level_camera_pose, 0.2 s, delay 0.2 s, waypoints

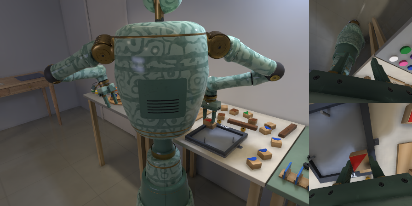R 289 547 1044, 0 100 0, -70 0 72, 43. L -284 486 1185, 29 94 -17, 50 0 87, 58. Base. Camera 628, -2 38 92, 100 4 0
R572637511500600500430500572043 L429621546529594483550500587058 B500500500

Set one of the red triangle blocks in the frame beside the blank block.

R570637510500600500430500572033 B501501499
